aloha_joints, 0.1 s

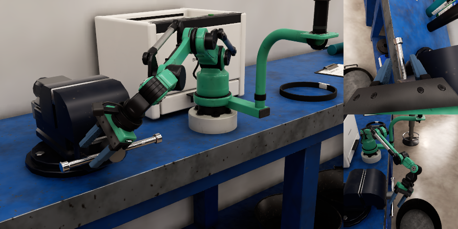R joints -36 67 102 -45 85 -152, 476 186 995, 48 -53 -70, 0 -80 60, 38. Camera 780 878 1319, -55 -77 -32, -81 59 -3
[-0.624, 1.173, 1.778, -0.794, 1.486, -2.650, 0.50]

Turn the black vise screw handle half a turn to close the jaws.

[-0.591, 1.224, 1.808, -0.791, 1.462, -2.672, 0.50]
